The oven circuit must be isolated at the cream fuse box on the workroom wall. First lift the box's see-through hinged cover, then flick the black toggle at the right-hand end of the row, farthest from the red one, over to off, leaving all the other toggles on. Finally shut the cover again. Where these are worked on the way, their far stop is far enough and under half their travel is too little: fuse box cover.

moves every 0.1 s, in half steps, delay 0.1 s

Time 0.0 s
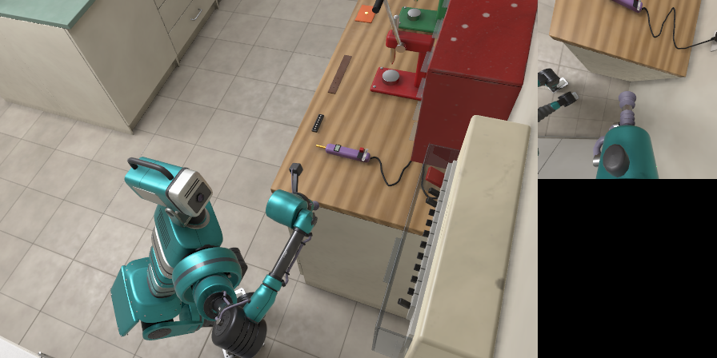C557 R487760392534582546592460503040e444744310

hold
R500496500
R500488500e494486501
R497476499e491472500
R497466499e491462500
R500458500e490456503
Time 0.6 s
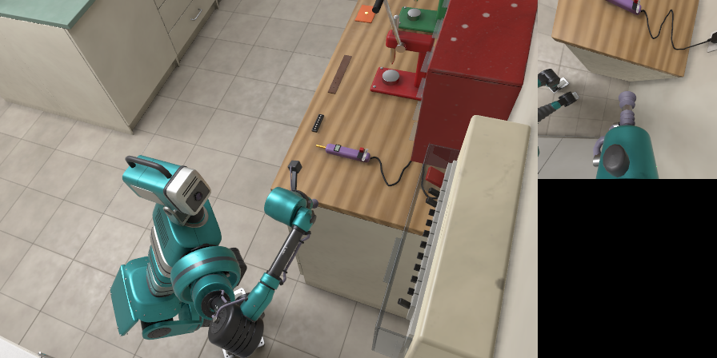C557 R487755392534582546592460503040e443738310

R500450500e488452504
R498448501e488452504
R500454500501500497500e492456502
R500460500e493458499
R499458498e492456502
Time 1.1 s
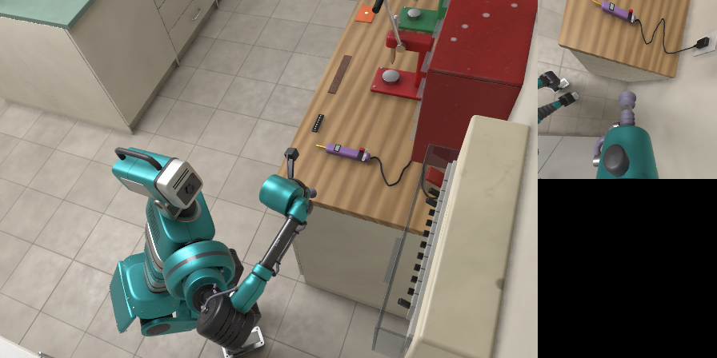C557 R487742392535582546591459503040e440726311

R497460499e492456502
R498460501e494456501
R500456500e492454502
R500458500e492454502
R499458498e491454500
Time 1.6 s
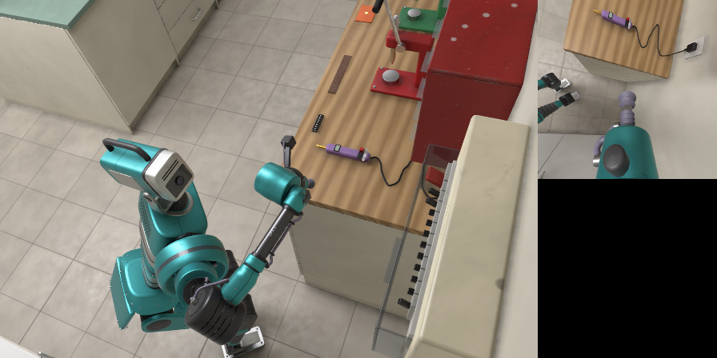C557 R486730392535582546591459503040e438713312

R499456498e491452500
R498456501e489450501
R498458501e489450501
R499458498e488452499
R499460498e489452501
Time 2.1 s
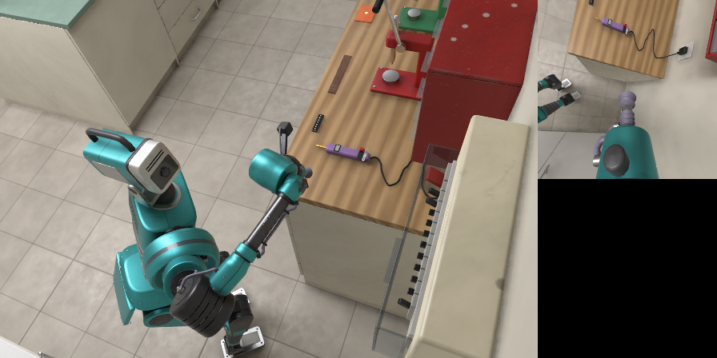C557 R486718392535582546591459503040e435699312

R500464500e489452501
R503466501e488450504
R503472501e488450504
R505482502e493458504
R506494504499500503500e498476505
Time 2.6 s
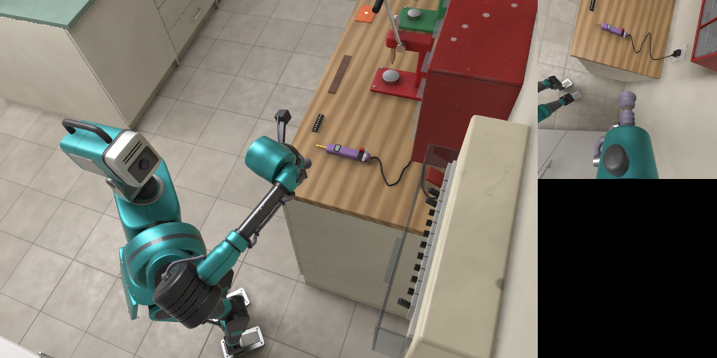C557 R486710392535582546591459503040e433689313

R506506504
hold
hold
hold
hold
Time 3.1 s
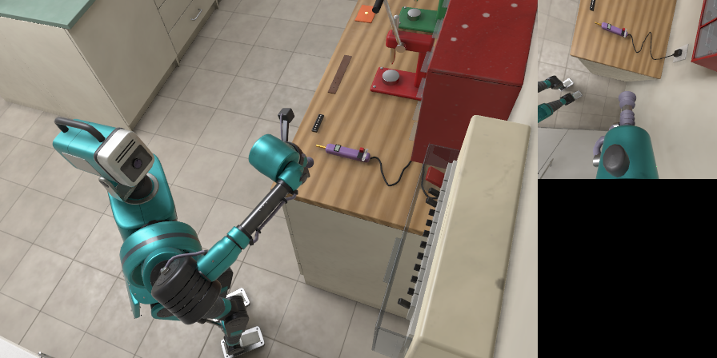C557 R487711392533582546592461503040e433686314

R514498497512504496500
R531496491526508489500
R552492483537514481500
R564486476547520474500
R570480469549526468500
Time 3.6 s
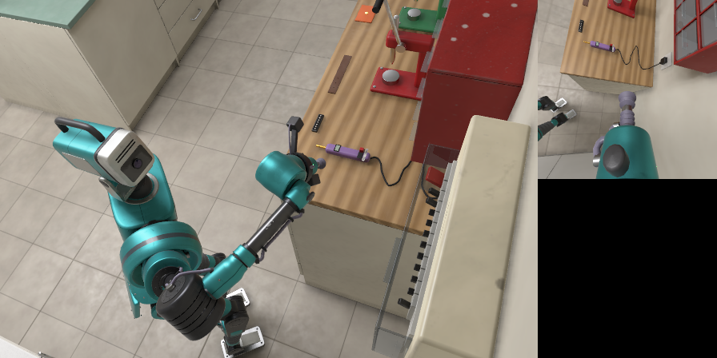C557 R498709389549563561585451482040e435693306

R569474460547528465500
R564470449541530461500
R559466443537532459500
R550464439535534458500
R541466434531532460500e425392569
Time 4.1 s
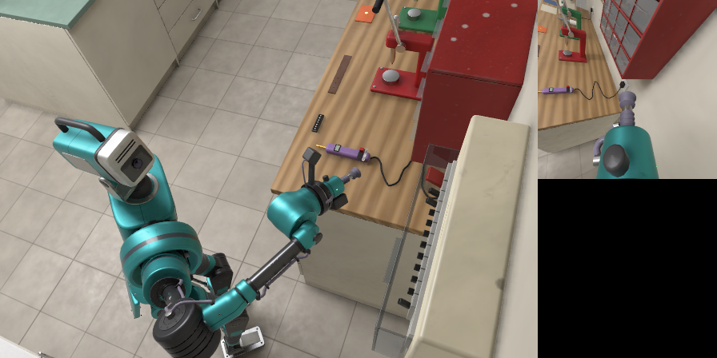C557 R515702375580515557554440440040e428694300

R527460426528532459500e429392590
R520452416528538454500e461440560
R514454405528544454500e488486515
R505460401526544455500e503516479
R489464403526544458500e508536453
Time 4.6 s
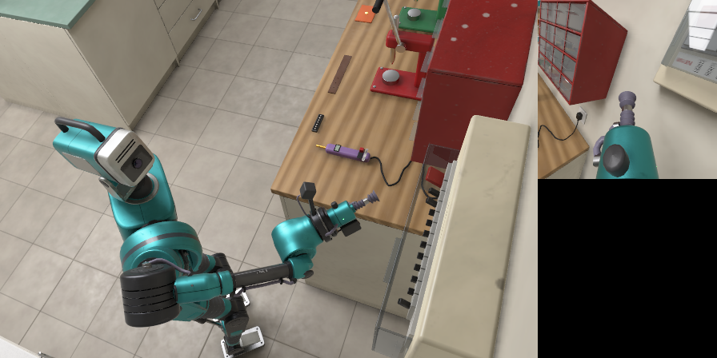C557 R520691353591467526505447415040e419682309

R478468404527546460500e514554439
R472476402528548463500e517564437
R469482404530546467500e515554454
R471486421526540476500e509530478
R478492444520530486500
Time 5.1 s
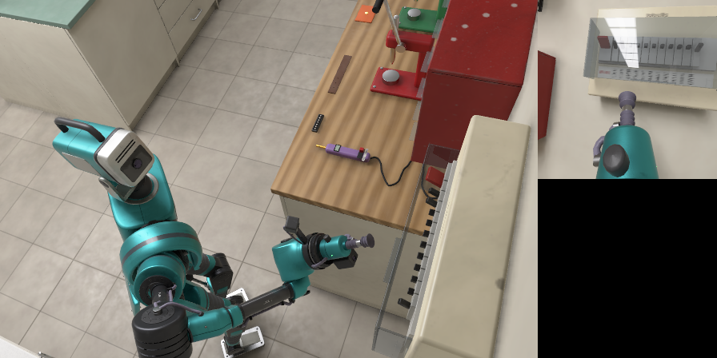C557 R512684328577440479457475413040e422695296

R488496468512518492500
hold
hold
hold
hold
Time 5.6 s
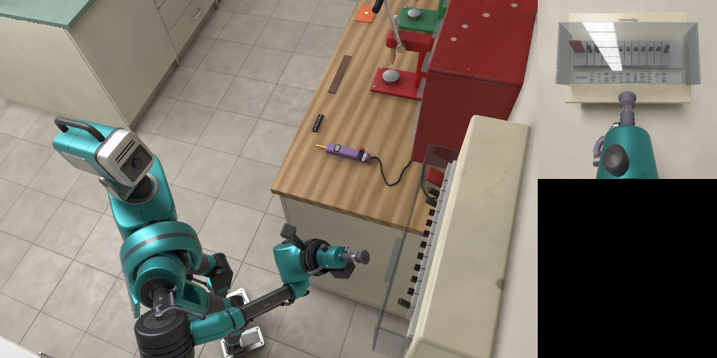C557 R510684324573438470450481416040e422696295

R526506489
R551510476
R564494472
R562472473
R550460479
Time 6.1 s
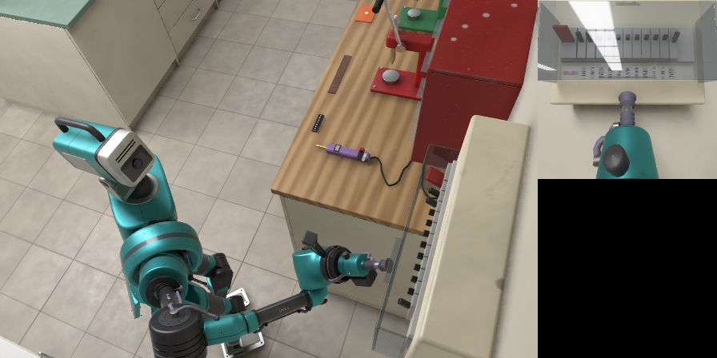C557 R522683319573438470449482416040e427698296

R534464487
R511476495
R490484503500500500500
R474482511
R463480516499500498500
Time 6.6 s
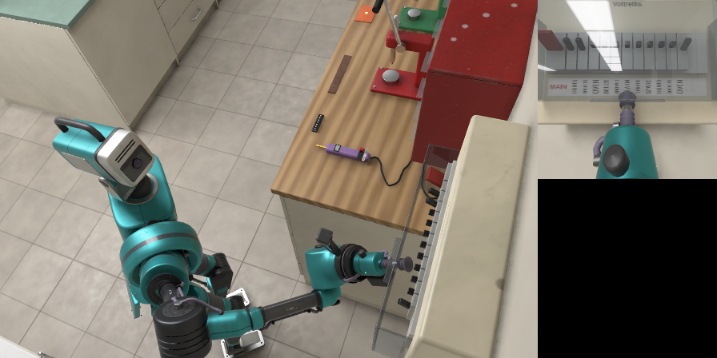C557 R525676317573438470450482416040e429696299

R452468520
R447456523499500498500
R447444523498500496500e461486495
R450434521e470494493
R461430516501500497500
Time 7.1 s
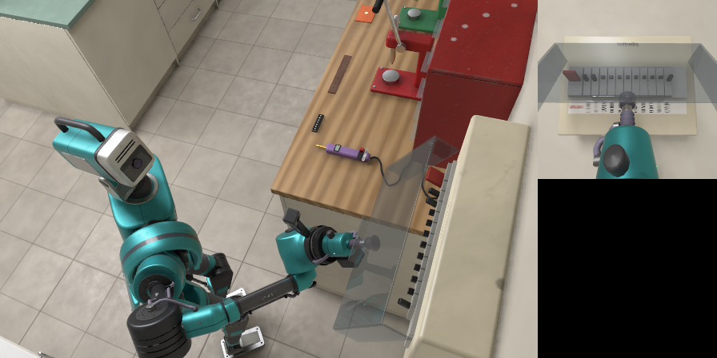C557 R511663323571436471449482416040e419693297

R470426511500500496500e483490502
R480424510e495494503
R491424505499500498500e500490509
R502430499498500496500e510494511
R507438496e514496511
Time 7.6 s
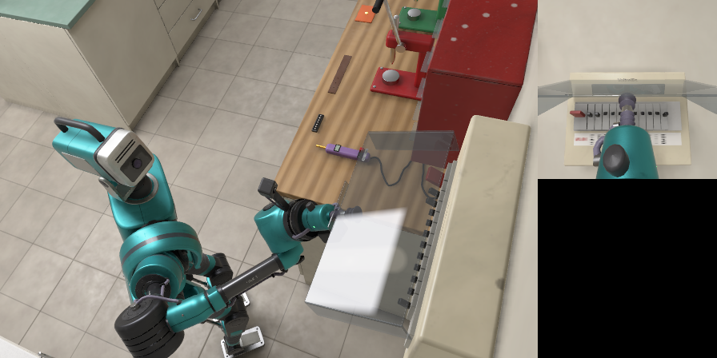C557 R507643325569434471448483416040e418690299

R512450494499500498500
R511458495
R510470497499500498500
R510478497e513502504
R505488497
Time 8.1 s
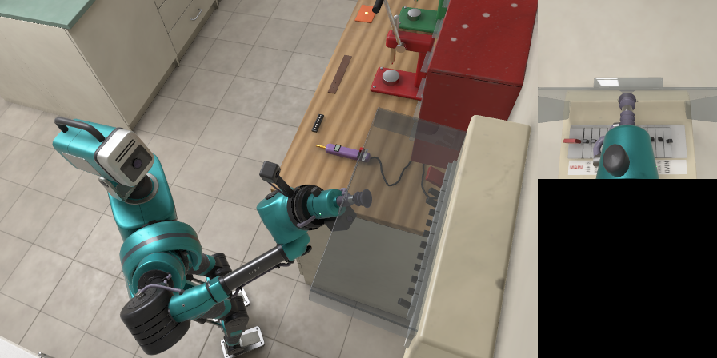C557 R510632324569433471448483416040e421688303

hold
hold
hold
R495522489503500510500
R490542471507500519500
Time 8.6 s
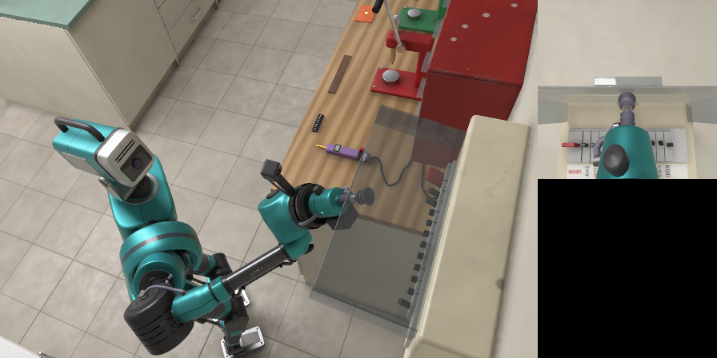C557 R510634323571435471449482416040e420689301

R493548447509500522500
R505548430510500524500
R515546420511500526500
R521540418511500526500
R526528428510500524500
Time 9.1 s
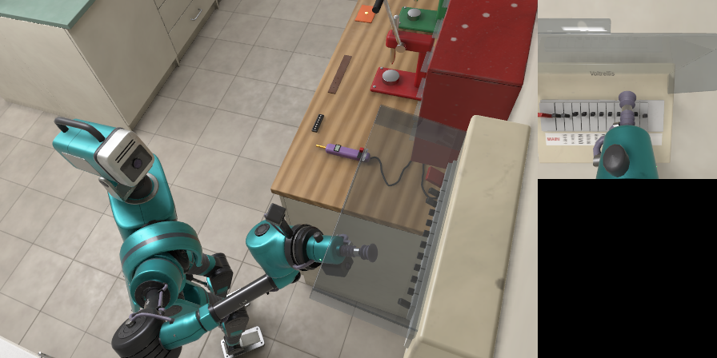C557 R512646304583456466453479414040e414696293

R531518446510500520500
R530512467506500512500
R524510481
R513512491
R505518497
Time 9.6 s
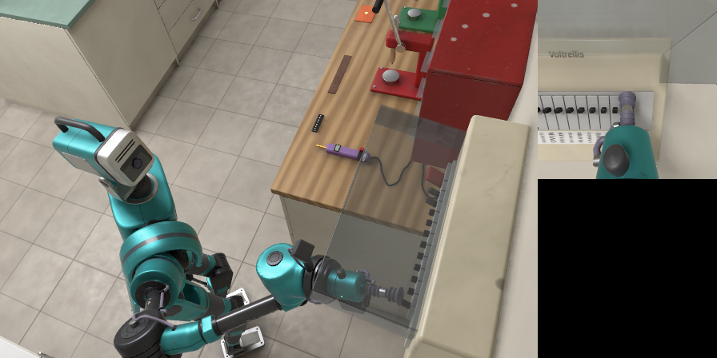C557 R518650295587466464456478413040e416696293

R500520500
R500520500
R501522502
R500520500
hold
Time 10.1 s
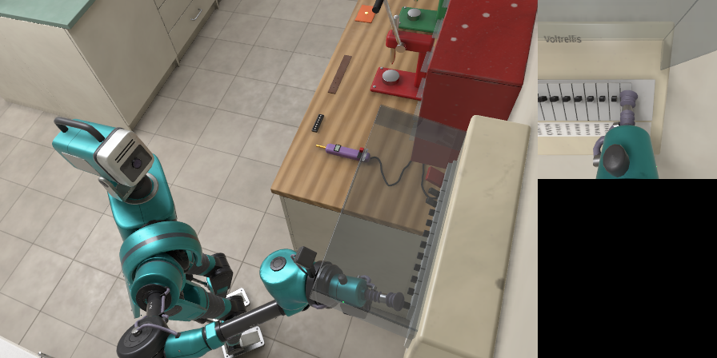C557 R518656295587466464456478413040e416699290

hold
hold
R501500502
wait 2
R482492509
R461482520
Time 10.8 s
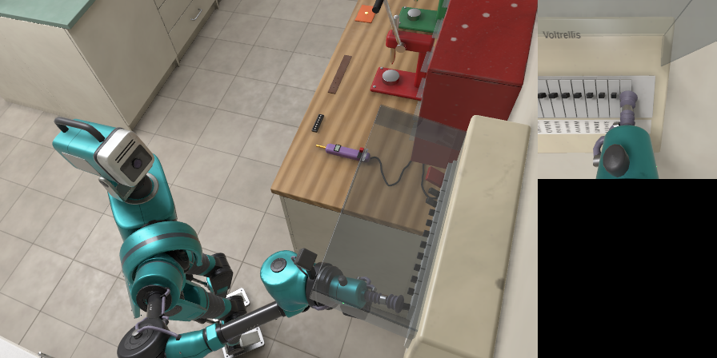C557 R518656295587466464456478413040e415699290

R438468532501500502500
R427458542502500504500e445468515
R426448544504502507500e454472515
R432440543503502510500e470478515
R443428538503500510500e486476521
